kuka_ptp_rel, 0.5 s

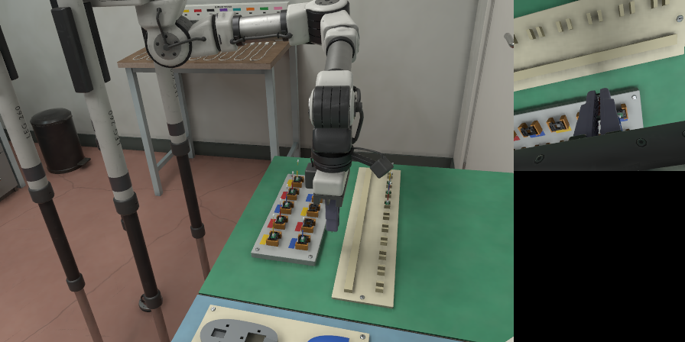R joints -16 94 99 102 88 80 94, 658 -287 857, 1 0 -100, 0 -100 0, 5. Torso joints 635. Base. Camera 752 -934 1346, -29 82 -50, 95 29 -8

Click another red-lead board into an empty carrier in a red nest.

PTP_REL {A1 -4.75, A2 -0.07, A3 0.10, A4 10.47, A5 1.91, A6 -0.32, A7 -5.89}
GRIP(0.0)
